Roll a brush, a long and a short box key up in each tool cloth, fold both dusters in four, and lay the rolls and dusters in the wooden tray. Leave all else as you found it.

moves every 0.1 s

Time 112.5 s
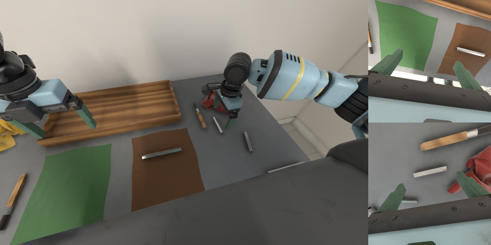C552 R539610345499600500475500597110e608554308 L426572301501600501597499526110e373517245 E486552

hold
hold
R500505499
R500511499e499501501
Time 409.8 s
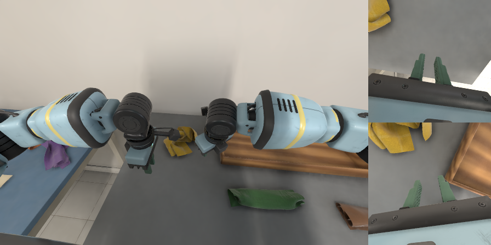C542 R524606331502596529588484545036e595545289 L473600310500600500490500401022e398555299 E507541

R492509518507515506500
R492510518507515506500e490507504
R492510519507515506500
R492510519507515505500
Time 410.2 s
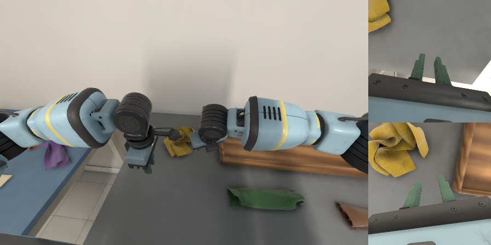C542 R520610339502592538597489522036e591549291 L473600310500600500490500401022e398555299 E507541

R493511518506516505500
R492510518507516506500
R493510517507515506500
R494508514505512505500
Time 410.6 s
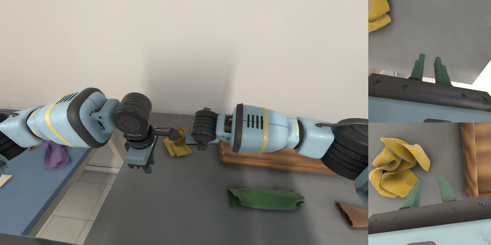C542 R517615347504588547600497497036e585554292 L473600310500600500490500401022e398555299 E507541

R496505510504508503500
R498502505503504502500
hold
R500500500500500500500
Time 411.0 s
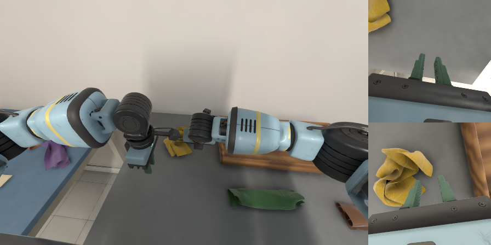C542 R515616349505586550599500489036e583557293 L473600310500600500490500401022e397555299 E507541

hold
R500501500
R501504501
R501509503
R502513505e496503501
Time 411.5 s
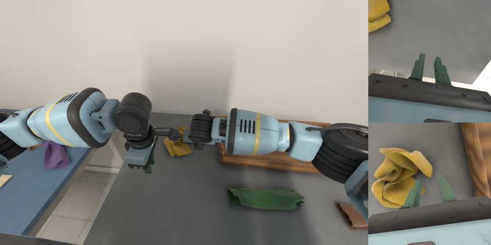C542 R516618350505587550599500489036e583558293 L473600310500600500490500401022e398555299 E507541

R502516507500500499500
R502515511
R502514513
R503510511
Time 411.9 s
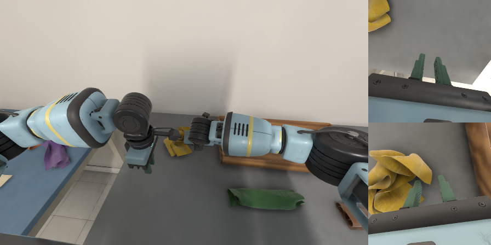C542 R517625355506587550599499489036e581560293 L473600310500600500490500401022e398555299 E507541

R502507508
R501503505
hold
hold
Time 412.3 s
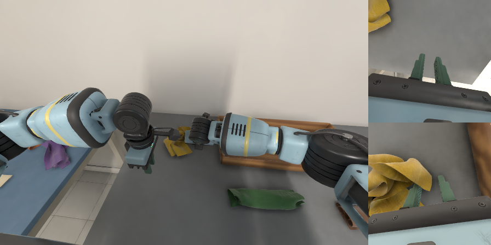C542 R517627357506587550599499489036e580561293 L473600310500600500490500401022e398555299 E507541

hold
R500500500500500500494
hold
R500500500500500500494
hold
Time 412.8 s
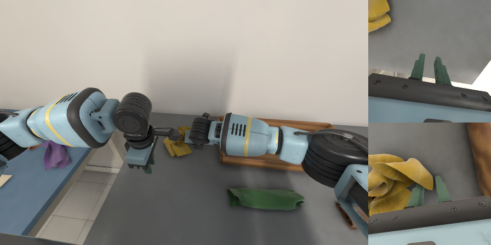C542 R517627357506587550599499489025e580561293 L473600310500600500490500401022e398555299 E507541

R500500500500500500494
hold
R500500500500500500494
hold
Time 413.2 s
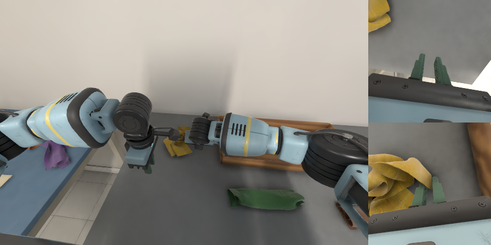C542 R517627357506587550599499489013e580561293 L473600310500600500490500401022e398555299 E507541

R500500500500500500496
hold
R500500500500500500497
hold
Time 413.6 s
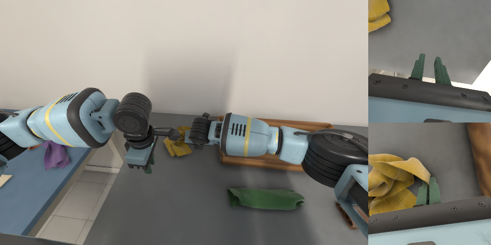C542 R517627357506587550599499489002e580561293 L473600310500600500490500401022e398555299 E507541

R500500500500500500497
hold
hold
R500500500500500500504
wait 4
R501497499499497499500 L501500502500498500514
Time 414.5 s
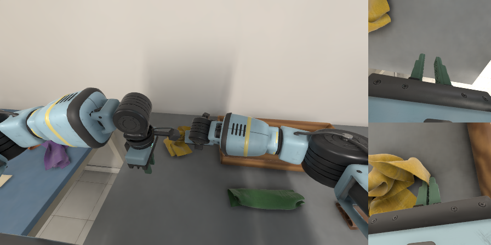C542 R517627357506587550599499489002e580561293 L473600310500600500490500401022e398555299 E507541

R503494499498493497500 L503500504501495500500
R505491498497489495500 L505500507501492500500
R507489498496486493500 L505500509501489499500
R508488498495485493500 L505500510501488499500
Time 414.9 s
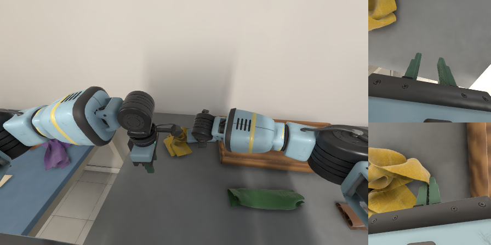C542 R519623356505588547600492505002e582558293 L474600312500600501501501400036e399555300 E507541

R509488497495485493500 L506500510501489500500
R509489496496485493500e508485499 L506500509502489500500
R511490497496485493500 L506501509502489499500
R510491497496484493500 L505501508501491499500
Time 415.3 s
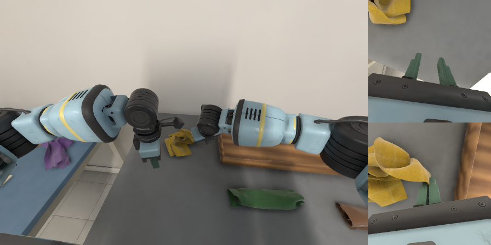C542 R524618355504591542594483528002e586552292 L477600317501600504518503402036e402555301 E507541

R509493496495484494500 L505501506501492500500
R510493496495484494500 L506500506501492500500
R511493496496484495500 L506501506501492499500
R511494496496484495500 L507502507501490499500
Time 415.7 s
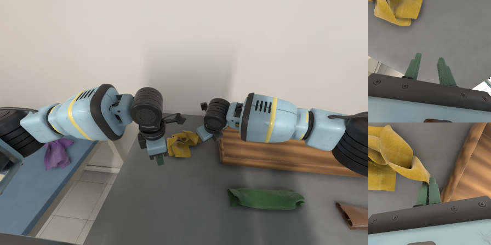C542 R528615353503593536583477552002e590549291 L479601320501600505530504405036e404556302 E507541

R511495496496484494500 L508502508501487499500
R511495495496485494500 L509503508502486499500
R511495495496485494500e506491498 L510503508502486499500
R511495496496484495500e507491497 L511504508501485498500
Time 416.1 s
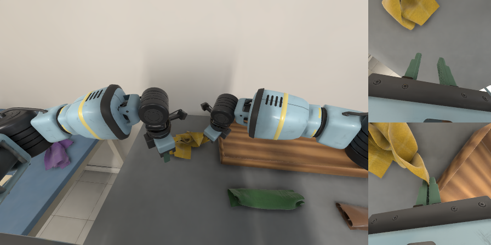C542 R533613351503595531566475571002e593546290 L483602323501600507549506413036e408557304 E507541

R510496496496483497500e509495496 L512504508501484498500
R510497496497483498500e512497495 L513504508502484498500
R511498496498483499500 L514505508502484498500
R511498496498483499500 L513505509502483498500e513501504
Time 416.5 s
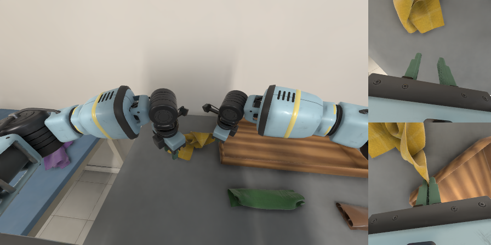C542 R538611349499596527544476586002e598544288 L489604327502599510569506428036e413559305 E507541

R509497496498483499500 L514504509502483498500
R509498496498483499500 L513504509502484498500
R509499496498483500500 L512505508501484498500
R508499497499486500500 L510504506501487499500
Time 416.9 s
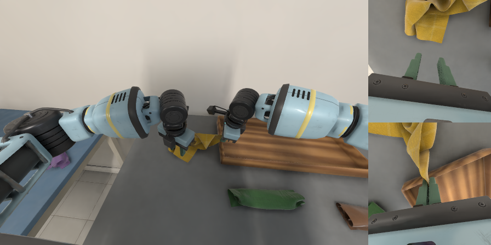C542 R542610348494597523520479596002e603544285 L494606331502599513585505448036e419560307 E507541

R505499498499490499500 L508503505501491499500
R503499499500495499500 L504501503501495499500
hold
hold
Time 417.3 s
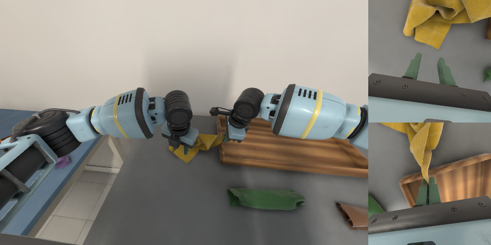C542 R543610347492597522511479597002e605545284 L496606332502599514590505456036e421560307 E507541

hold
L501502500500504501500
L502504500499508501500
L504506500499512501500
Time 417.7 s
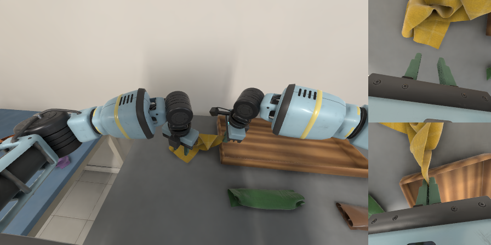C542 R543610347492597522511479597002e605545284 L497608332502599513586505449036e422560307 E507541

L504508501499516502500
L505509501499517502500
L505508500499517502500
L504508500499517502500
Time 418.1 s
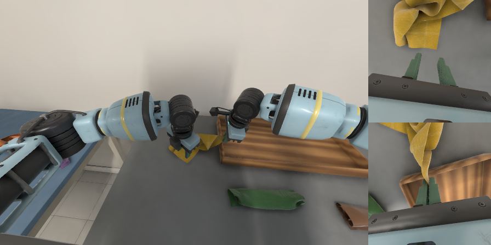C542 R543610347492597522511479597002e605545284 L499611332502599511570507429036e424561307 E507541

L504509501499517502500
L505509501499517502500e505498501
L505508500499517502500
L504508501499517502500
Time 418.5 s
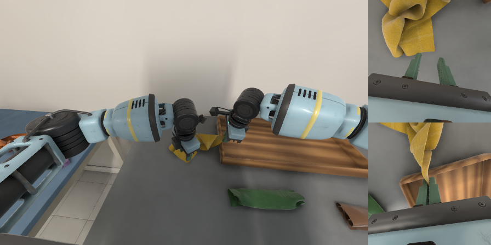C542 R543610347492597522511479597002e605545284 L501615333501600509549507413036e426561308 E507541

L504509501499517501500
L504508501499517501500
L503509501499516502500
L504515501499515502500
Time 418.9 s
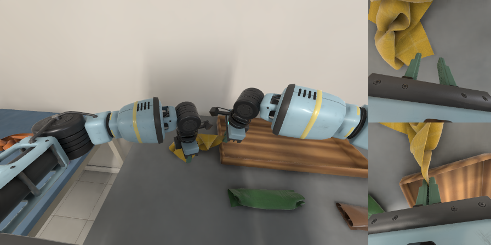C542 R543610347492597522511479597002e605545285 L503619333501600507525506403036e428562308 E507541

L505521501500514501500
L503519501500511501500
L501514501500507501500
L501508501500504500500
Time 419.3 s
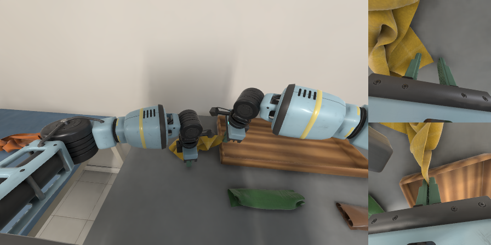C542 R543610347492597522511479597002e605545284 L504627334500600506510506401036e431566307 E507541

hold
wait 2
L500500500
L500502500
L500504500
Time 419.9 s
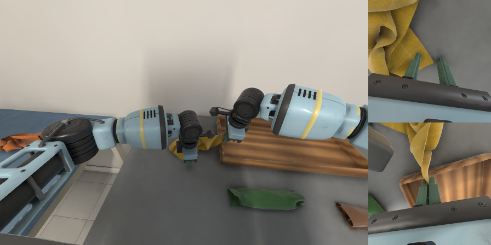C542 R543610347492597522511479597002e605545284 L504627334500600507510506401036e431566307 E507541

L500504500
L500505500
hold
L500504500
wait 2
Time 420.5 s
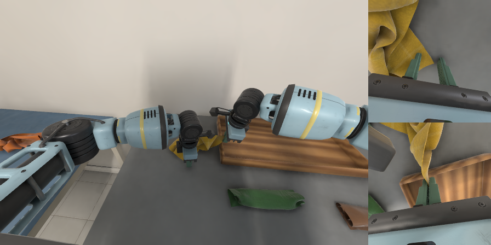C542 R543610347492597522511479597002e605545285 L504627334500600506510506401036e431566307 E507541

hold
L500504500500500500494
hold
L500503501
L500503503501500500494
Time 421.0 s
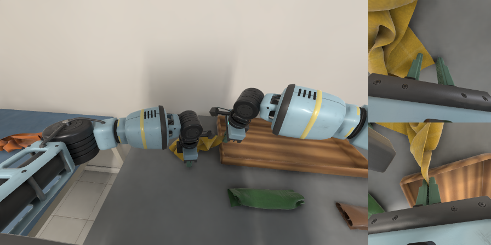C542 R543610347492597522511479597002e605545285 L504627334500600505510505401030e431567307 E507541

R500501501
L500503502501500500494
hold
L500503501501500499494
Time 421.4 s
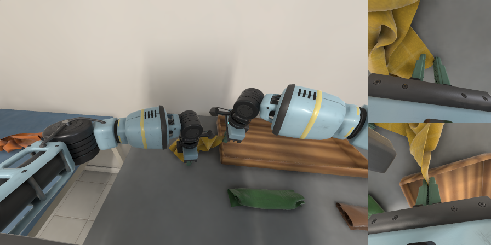C542 R543610347492597522511479597002e605545285 L504627334500600506510505401019e432567307 E507541

hold
L499504500500500500496
hold
L500504499500500500497
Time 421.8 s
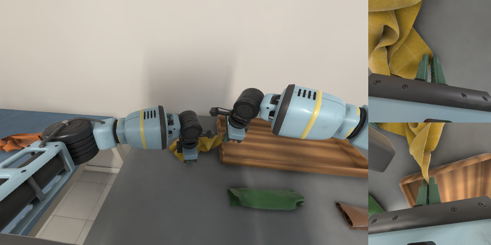C542 R543610347492597522511479597002e605545285 L504627334501600507510506401008e431567307 E507541

hold
L499504499499500500497
hold
hold
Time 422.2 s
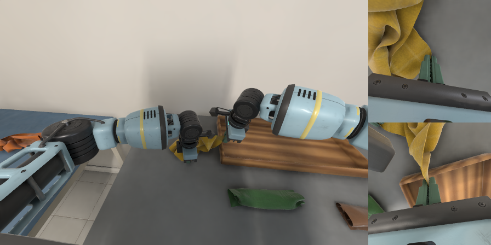C542 R543610347492597522511479597002e605545285 L504627334501600507510506401002e431567307 E507541

L500504499500500500504
hold
hold
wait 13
R499496501 L496497501500501500500
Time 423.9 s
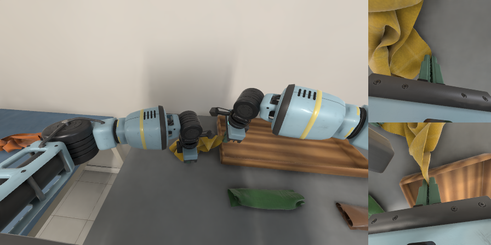C542 R543610347492597522511479597002e605545285 L504627334501600507509507401002e431567307 E507541

R497490501501500500500 L493489504502501500500
R494484501502499499500 L489477508504502500500
R493481500503499498500e496486501 L487470508505504500500
R493479500503500498500e496485501 L486467509506504500500
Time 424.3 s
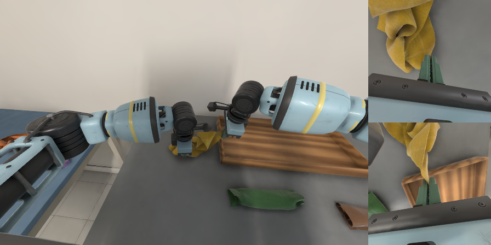C542 R541602348494597525510475596002e604541285 L499617337501599514505513401002e426562308 E507541

R494479501503500499500e496486501 L486467510506503500500
R494480501503500499500e496488501 L486468510506504500500
R493478501504500499500 L486466511506504500500
R492478501504500498500 L486467510506503500500
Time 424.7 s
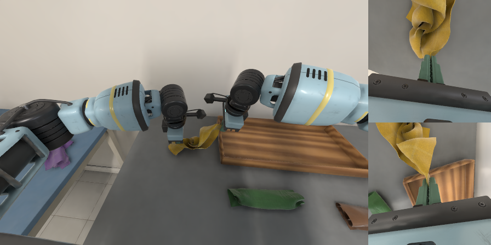C542 R538593348496595530510470595002e602536285 L493602342502597523500523403002e419554307 E507541

R492476502504500498500 L487467510507503500500
R492474502504500498500 L487467511507503501500
R493474503505501498500 L487467511506502501500
R492473503505501498500 L488467511506501500500e489481497
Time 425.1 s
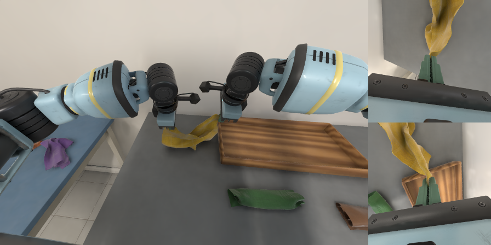C542 R534582349499593537510463593002e599530286 L487587346503595532496532405002e414547306 E507541

R492473503505501498500 L488467512507501500500e489481496
R492472503505501498500 L488466511507502500500e490483496
R492472503505500498500 L488466511507502500500e489484495
R492473502505500498500 L488467511506502500500
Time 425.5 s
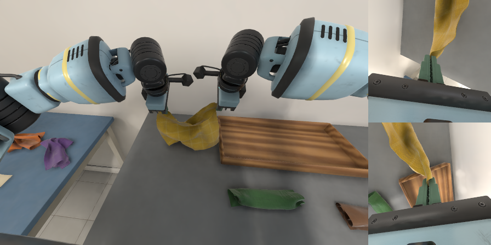C542 R531569350502590544509456589002e596524286 L481572351504591542494542409002e409539304 E507541

R492471503506501498500 L489465512506502500500
R492472503505501498500e490484499 L488467512507502500500
R492473503505500498500e490484498 L488468511507501500500
R493478502504500498500e492487498 L491473508505501500500e496491497
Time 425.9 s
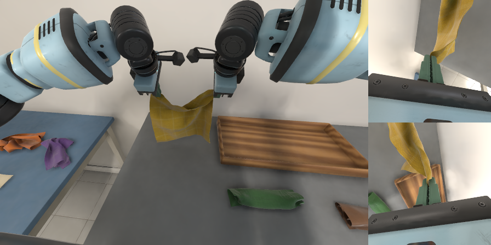C542 R527557352505586551509449586002e592517285 L476558356505586550492550414002e406533303 E507541

R495484502503500499500e494491499 L494481506504501500500e497493498
R499494502 L497492504
R499495501501500500500
hold
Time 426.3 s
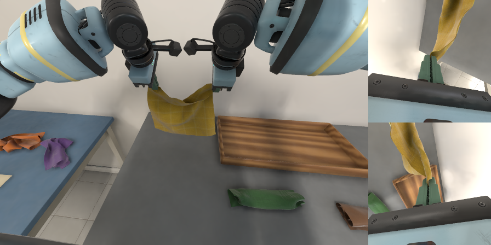C542 R526554352505585552509448585002e590514284 L475554357505585552491552415002e404531301 E507541

hold
hold
hold
L500500500
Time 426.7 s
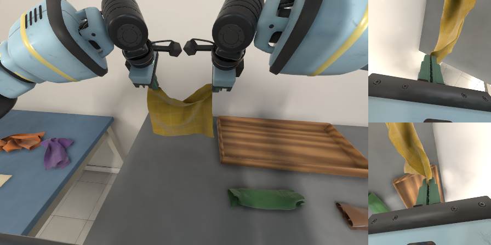C542 R526554352505585552509448585002e590514284 L475554357505585552491552415002e405531301 E507541

hold
hold
hold
hold
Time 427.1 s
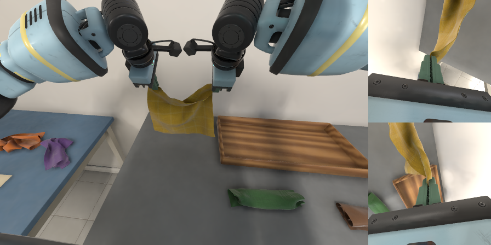C542 R526554352505585552509448585002e590514284 L475554357505585552491552415002e405531301 E507541

hold
hold
hold
hold
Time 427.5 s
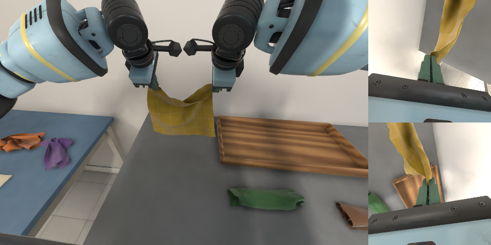C542 R526554352505585552509448585002e590514284 L475554357505585552491552415002e405531301 E507541

hold
hold
hold
hold
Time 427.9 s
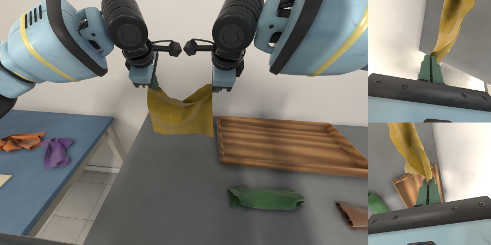C542 R526554352505585552509448585002e590514284 L475554357505585552491552415002e405531301 E507541

hold
hold
hold
hold
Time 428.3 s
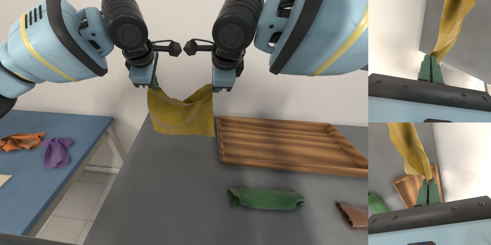C542 R526554352505585552509448585002e590514284 L475554357505585552491552415002e405531301 E507541

hold
hold
hold
hold
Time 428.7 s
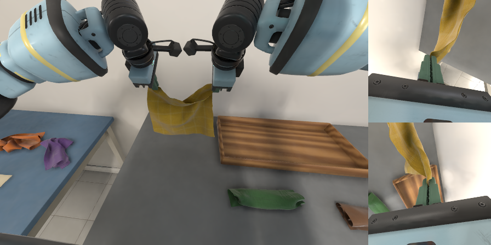C542 R526554352505585552509448585002e590514284 L475554357505585552491552415002e405531301 E507541

hold
hold
hold
hold
R500503501502500500500 L498503501
